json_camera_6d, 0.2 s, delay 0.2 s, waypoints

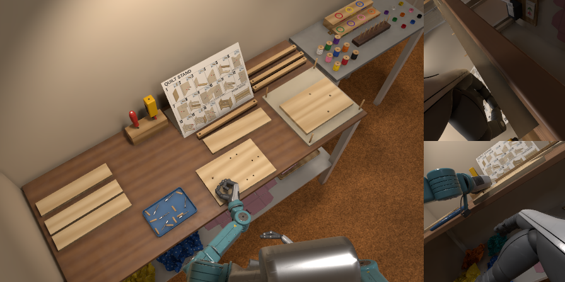R 231 456 1617, -93 34 12, -24 -83 50, 96, tips 15 -12 123, 21 104 125, 4 107 125. L 26 188 1679, -80 -37 48, -58 68 -45, 0, tips 18 -37 106, 19 -53 108, 7 -45 63. Base. Camera 2397, -2 -51 -86
{"right": {"position": [0.231, 0.456, 1.617], "rotation": [-0.271, -0.435, -0.859, -0.235, -0.835, 0.498], "gripper": 0.096, "thumb": [0.015, -0.012, 0.123], "index": [0.021, 0.104, 0.125], "middle": [0.004, 0.107, 0.125]}, "left": {"position": [0.026, 0.188, 1.679], "rotation": [0.161, 0.638, 0.753, -0.582, 0.678, -0.450], "gripper": 0.000, "thumb": [0.018, -0.037, 0.106], "index": [0.019, -0.053, 0.108], "middle": [0.007, -0.045, 0.063]}, "base": [0.000, 0.000, 0.000]}

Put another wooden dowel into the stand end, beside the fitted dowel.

{"right": {"position": [0.231, 0.456, 1.618], "rotation": [-0.271, -0.435, -0.858, -0.235, -0.835, 0.498], "gripper": 0.096, "thumb": [0.015, -0.012, 0.124], "index": [0.021, 0.106, 0.124], "middle": [0.004, 0.107, 0.125]}, "left": {"position": [0.026, 0.188, 1.679], "rotation": [0.162, 0.640, 0.751, -0.582, 0.677, -0.451], "gripper": 0.000, "thumb": [0.019, -0.043, 0.104], "index": [0.021, -0.044, 0.102], "middle": [0.007, -0.044, 0.063]}, "base": [0.000, 0.000, 0.000]}
